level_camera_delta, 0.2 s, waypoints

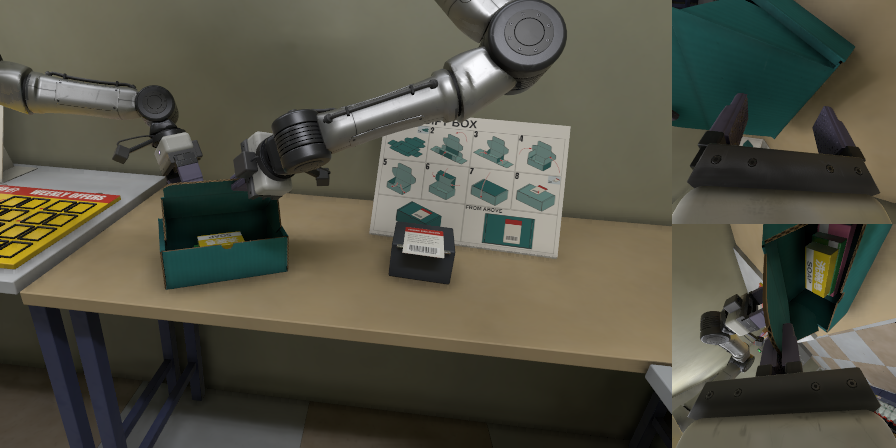R -146 260 716, -60 57 55, 22 79 -58, 2. L -276 321 820, 39 84 -37, -48 53 70, 81. Base. Camera 457, 2 42 91, 100 -5 0

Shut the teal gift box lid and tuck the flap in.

R500501500499500501498 L534514515479526498500 B500500500
